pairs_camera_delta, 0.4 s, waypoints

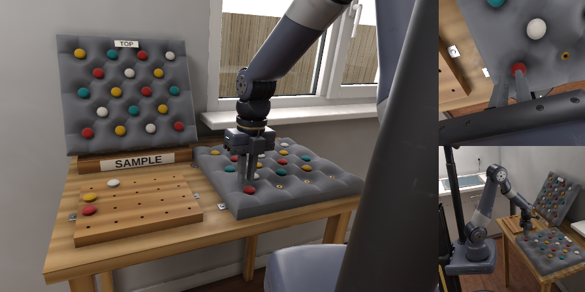R 65 75 655, -5 93 37, 93 -9 37, 15. Base. Camera 359, 5 -93 -37

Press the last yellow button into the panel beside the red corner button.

position x=-147 y=-6 z=-23 rotation rx=-0.1 ry=+0.0 rz=-0.2 grip=+27 | base forward=+0 left=+0 turn_left=+0.0
